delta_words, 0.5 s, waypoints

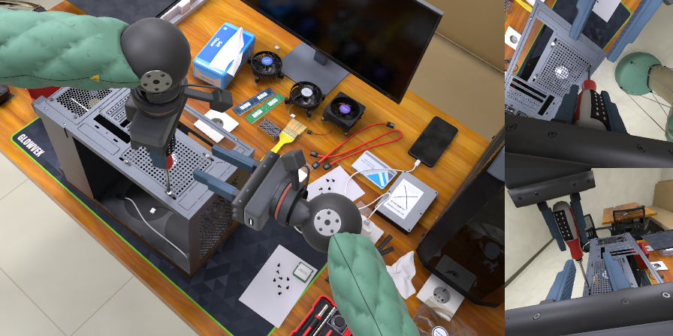R -4 706 441, -86 11 50, 51 0 86, 42. L -77 690 452, 0 100 0, -25 0 -97, 32. Camera 1139, 7 85 52, 100 -9 0

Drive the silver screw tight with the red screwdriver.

R right 0 tipaway 0 L down 16 cw 1 close 4
